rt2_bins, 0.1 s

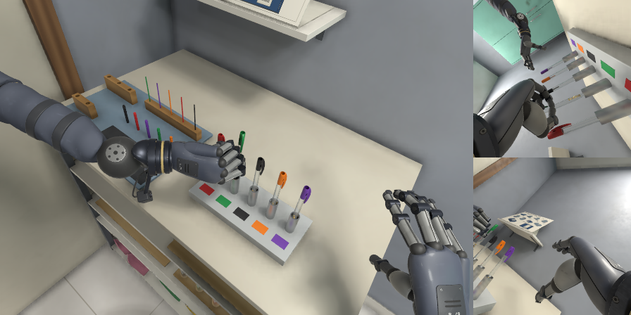R 542 -253 179, 68 60 -42, 31 28 91, 96, tips 15 -12 123, 21 106 124, 4 106 125, -13 107 122, -28 104 102. L 550 31 150, 98 -14 -12, 13 99 -8, 0, tips 17 -39 107, 20 -51 107, 6 -45 64, -11 -42 57, -22 -42 52. Base. Camera 214 -182 553, 58 38 -72, 61 -79 8

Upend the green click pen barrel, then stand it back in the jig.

0 128 128 128 128 128 128 0 128 128 128 128 128 128 128 128 128 128 128 128 128 128 128 128 128 120 128 128 128 253 128 128 128 128 128 128 128 128 128 128 128 128 128 128 128 128 128 128
